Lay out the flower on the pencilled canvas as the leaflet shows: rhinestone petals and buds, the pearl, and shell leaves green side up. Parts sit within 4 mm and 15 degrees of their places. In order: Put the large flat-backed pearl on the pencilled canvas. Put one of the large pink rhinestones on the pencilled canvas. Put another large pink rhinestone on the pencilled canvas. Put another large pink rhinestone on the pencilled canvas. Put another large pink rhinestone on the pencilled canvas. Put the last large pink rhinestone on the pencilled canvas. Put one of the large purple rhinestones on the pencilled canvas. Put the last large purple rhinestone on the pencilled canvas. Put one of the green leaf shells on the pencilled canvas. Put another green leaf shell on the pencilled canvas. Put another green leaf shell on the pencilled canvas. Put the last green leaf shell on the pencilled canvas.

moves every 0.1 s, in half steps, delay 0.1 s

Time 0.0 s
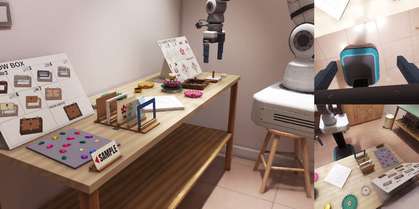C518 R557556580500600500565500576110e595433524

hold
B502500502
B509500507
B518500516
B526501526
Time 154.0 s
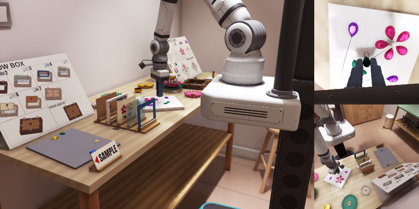C518 R497600589500600500458500591013e521455565

hold
hold
R500518500
R500536500
R500542500
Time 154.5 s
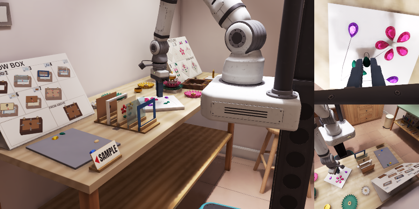C518 R497602589500600500458500591013e519457567

R500532500
R500520500
R500512500500500500510
hold
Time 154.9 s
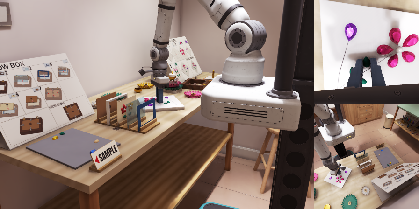C518 R497608589500600500458500591014e517461569

hold
hold
hold
R500502500500500500497
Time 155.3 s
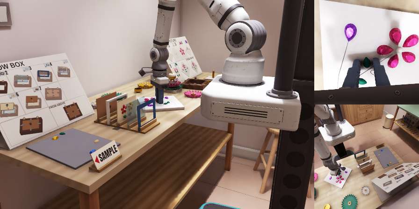C518 R497608589500600500458500591023e516461569

hold
hold
R501500498500500500497
hold
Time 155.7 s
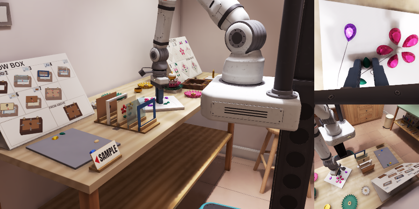C518 R497608589500600500458500591017e517461569

hold
hold
R500484500
R500462500500500500505
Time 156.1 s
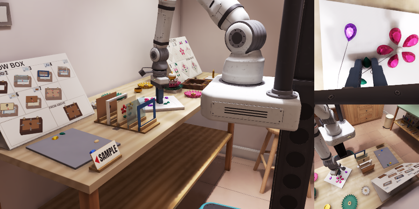C518 R497608589500600500458500591017e517460568

R495432496500502500500
R490414490500506500500
R475406476500508500500
R460408460500510500500
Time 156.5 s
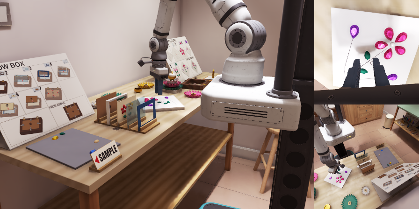C518 R495592587500600500461500592022e523449560

R441426443498510499500
R427448430498512499500
R419474421498512499500
R417488417500512500500
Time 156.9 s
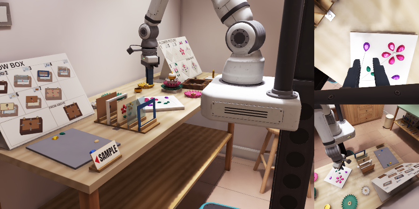C518 R481580574500600500468500595022e522443547

R415498416500510500500
R415500416499510502500
R415502416499510502500
R415500416499512502494
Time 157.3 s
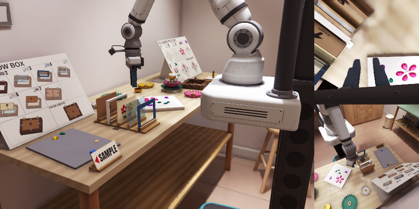C518 R464580557500600500475500597022e514446537

R415500416500512500500
R415500416500512500500
R415502416499510502500
R415500416499510502500
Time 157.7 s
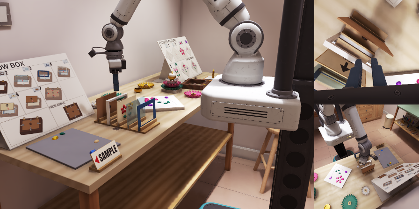C518 R445580538500600500484500599016e506451528

R417500417499510502500
R417500417500512500500
R415500416499512502500
R414502418499510502500
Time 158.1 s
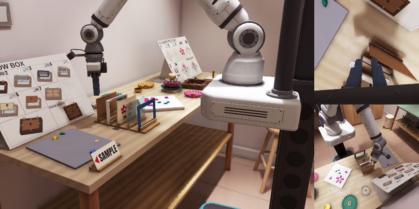C518 R428580522500600500492500600016e497458519

R417506417499510502500
R419516419500512500500
R423536422500512500500
R431558433500510500500
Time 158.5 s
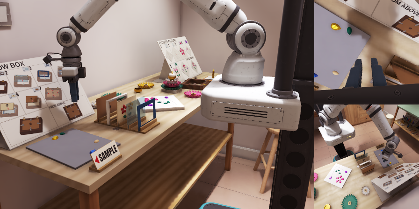C518 R414583508501600501499499600016e488470510

R449576451499510502500
R467582468499510502500
R485572484499510502500
R493554492499508502500
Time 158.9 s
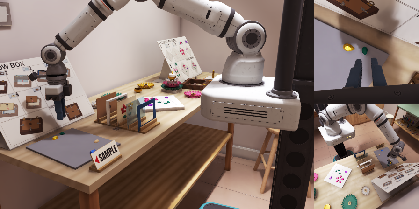C518 R405600500501600500507500600016e480485506

R498530499
hold
hold
hold
hold
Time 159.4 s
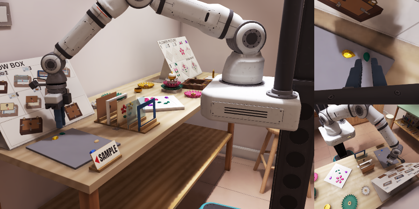C518 R405602500500600500508500600016e479488506

R500518500
R500536500500502500500
R501544498
R500534500
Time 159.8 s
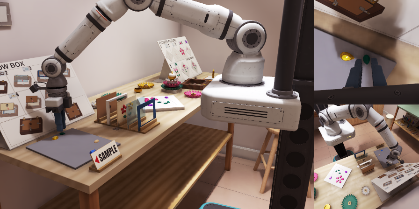C518 R405609500500600500509500600016e478492506

R503520500
R502512501
hold
hold
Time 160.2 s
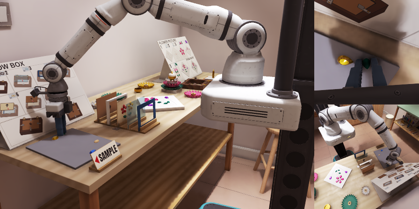C518 R405610500500600500509500600016e477493506

R500506500500500500497
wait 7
R500504500
R500502500
hold
R500500500
